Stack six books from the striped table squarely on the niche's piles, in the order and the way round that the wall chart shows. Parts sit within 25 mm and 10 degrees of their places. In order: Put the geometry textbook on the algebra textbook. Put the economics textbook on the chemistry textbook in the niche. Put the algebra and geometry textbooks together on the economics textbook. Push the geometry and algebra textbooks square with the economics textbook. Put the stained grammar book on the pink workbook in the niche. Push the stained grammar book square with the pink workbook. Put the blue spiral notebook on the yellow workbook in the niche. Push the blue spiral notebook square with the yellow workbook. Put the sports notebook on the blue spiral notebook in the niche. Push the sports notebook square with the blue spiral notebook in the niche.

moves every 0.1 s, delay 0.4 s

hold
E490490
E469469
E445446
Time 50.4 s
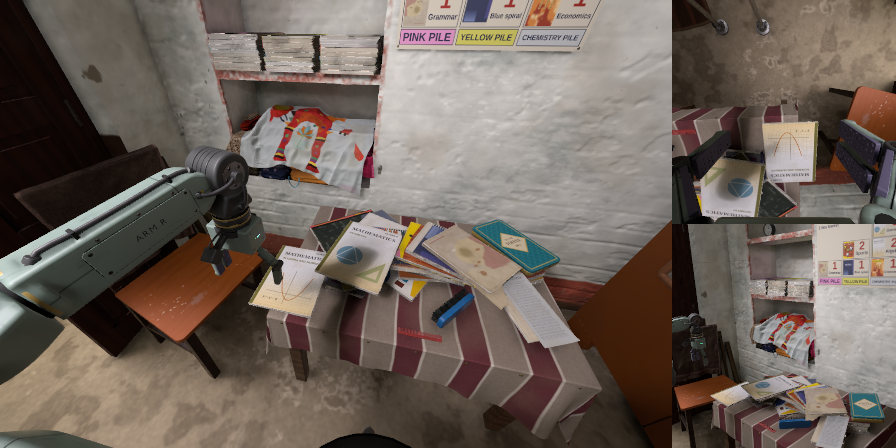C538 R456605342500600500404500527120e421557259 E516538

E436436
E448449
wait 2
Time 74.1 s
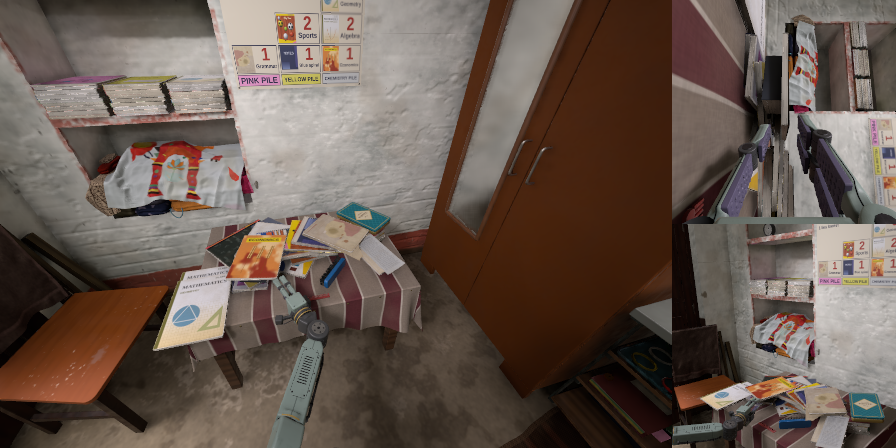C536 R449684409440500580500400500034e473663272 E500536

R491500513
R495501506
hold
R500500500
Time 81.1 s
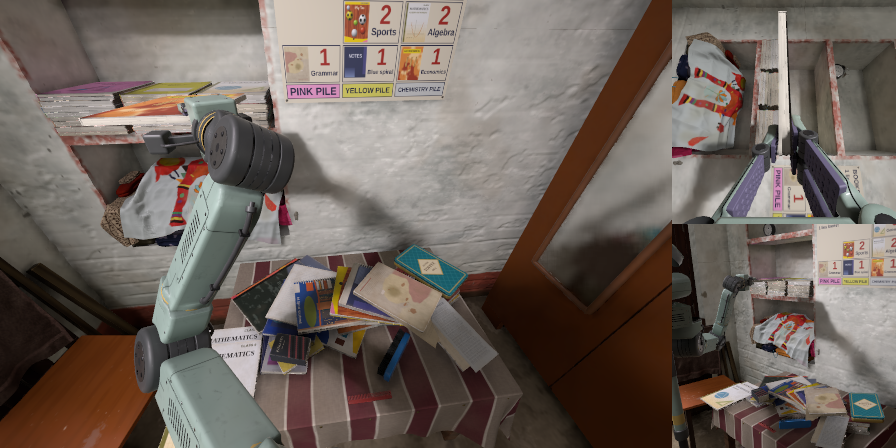C536 R442525365440501580500400501012e436602302 E500536

hold
hold
R501497498
hold
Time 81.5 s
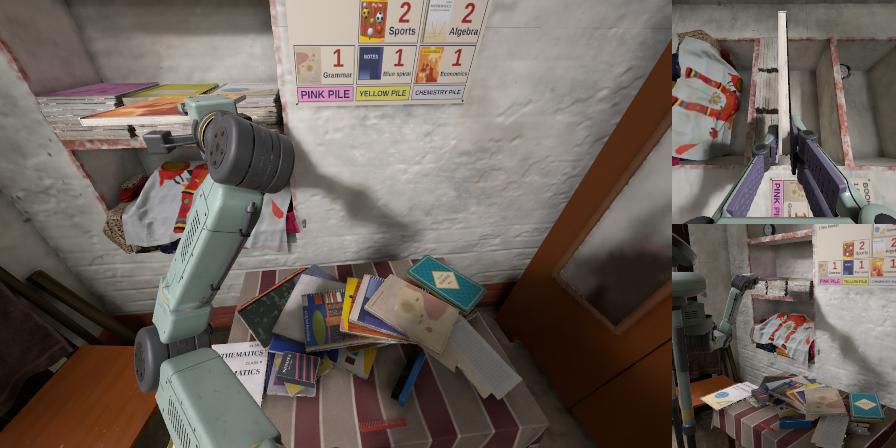C536 R442525365440501580500400501012e435602303 E500536

hold
R510495521502498501500
R519492541502497501500
R526493551502497502500
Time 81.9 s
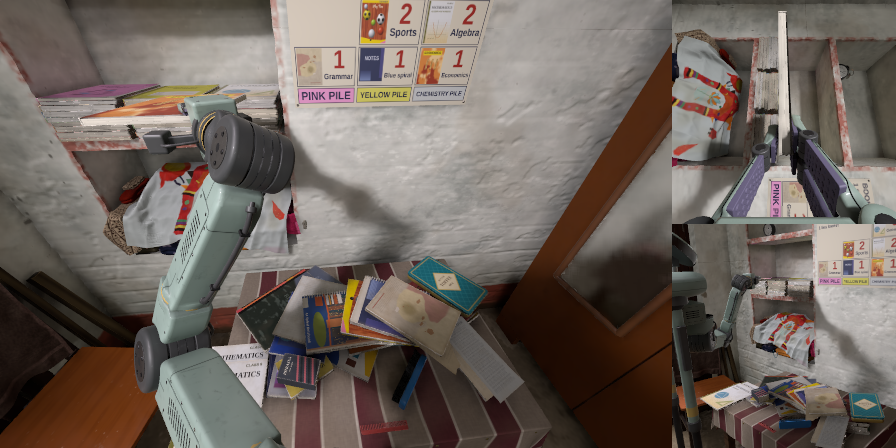C536 R442525365440501580500400501012e435602305 E500536

R524495551502497502500
R521494550502497502500
R517495551502498502500
R510498551e516488514
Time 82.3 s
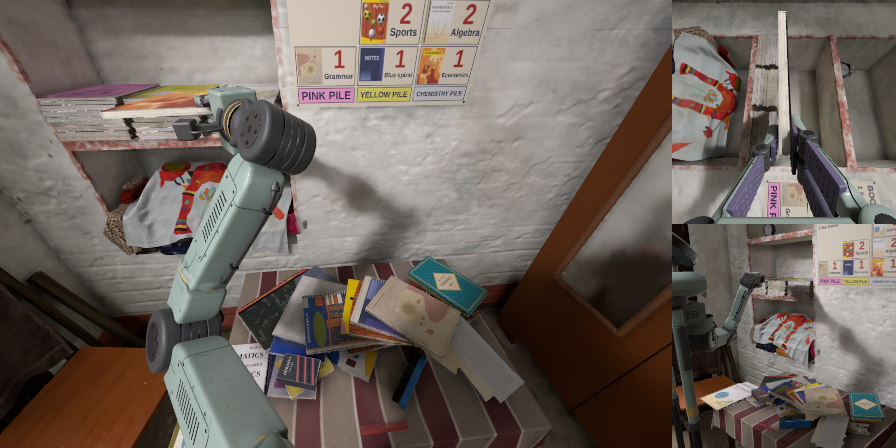C536 R447523376437501577499400501012e438599309 E500536

R503499552
R497500550
R496500551
R496501550502500501500
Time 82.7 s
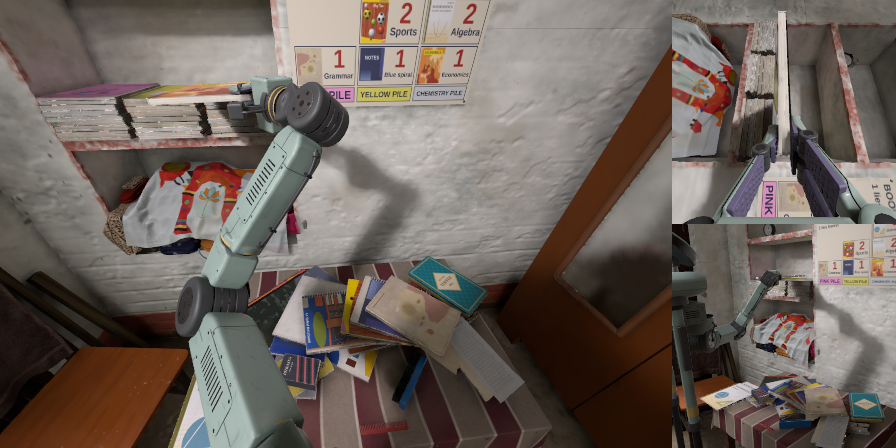C536 R455522398433500574500400500012e448592319 E500536

R496501549
R496500549
R496501549
R497502547
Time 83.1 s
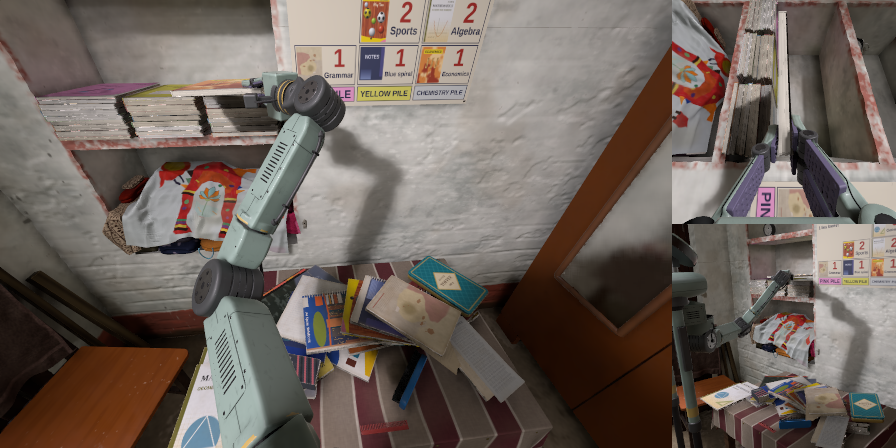C536 R453522420433500574500400500012e454588324 E500536

R498504542
R498508530
R499512520
R499511510
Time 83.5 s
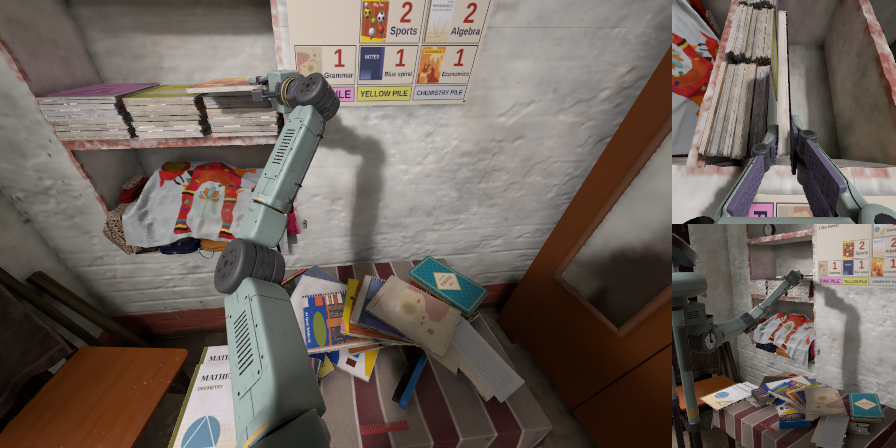C536 R451523441433500574499400500012e464581329 E500536

R500508505500500500518
R500504502
hold
hold
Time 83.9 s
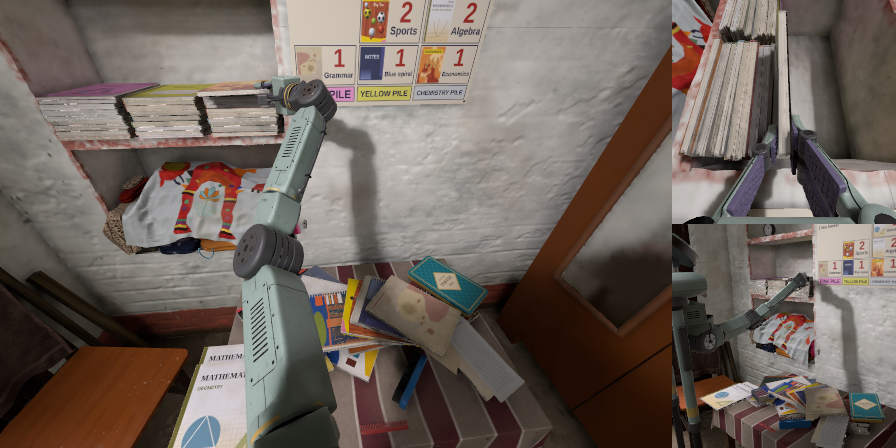C536 R450528453433500574500400500012e472576333 E500536

R500501500
hold
hold
hold
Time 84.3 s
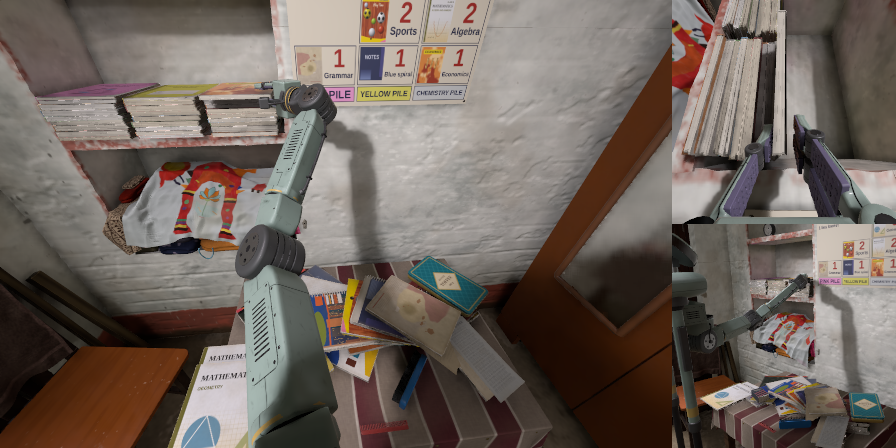C536 R450529454433500574500400500027e473576333 E500536

hold
hold
R500500499
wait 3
R493501485500507500500e470517489
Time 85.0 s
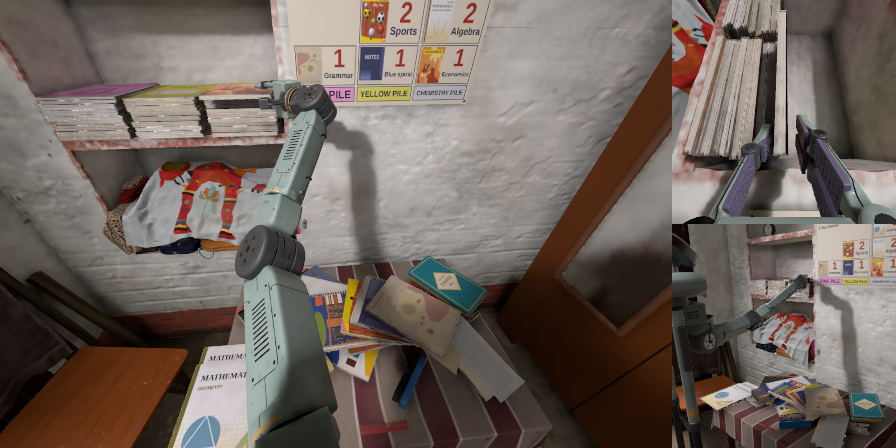C536 R450529454433500574500400500030e473577333 E500536

R485500470500515500500
R477500463500518500500
R478499467500519500500
R479501477500519501500
R477500487500518500500
